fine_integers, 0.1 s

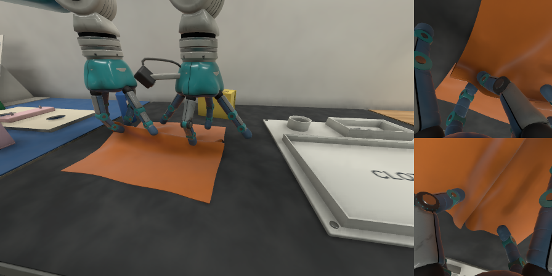R 419 82 40, 1 0 -100, 98 -18 1, 60, tips 0 -37 124, 93 0 111, 0 37 124, -93 0 111. L 409 250 44, 1 -1 -100, 96 -26 1, 0, tips 0 -1 123, 75 0 122, 0 -14 123, -81 0 120. Base. Head 12 29. Camera 168 18 164, 86 18 -48, 20 -98 0
41908,8221,4004,24041,20091,105,6029,0,-3704,12359,9307,0,11142,0,3665,12442,-9307,0,11142,40861,24958,4389,24883,18979,-10,0,0,-108,12317,7524,0,12202,0,-1446,12332,-8149,0,11973,0,0,0,2016,4983

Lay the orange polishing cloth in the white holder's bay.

41906,8229,4015,24036,20092,115,6784,0,-4055,12292,9585,0,10852,0,4038,12344,-9586,0,10851,40858,24958,4395,24873,18971,13,0,0,-1549,11312,7515,0,12210,0,719,11081,-8506,0,11745,0,0,-2,2009,4982
